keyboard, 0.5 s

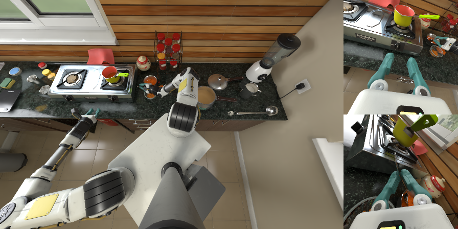R -249 792 558, -90 15 41, 14 -78 61, 2. L -492 678 287, 0 45 89, 100 0 -1, 29. Camera 912, 0 93 36, 100 0 0

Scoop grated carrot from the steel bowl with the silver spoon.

R> f29 s1 i5 q4 l8 x2
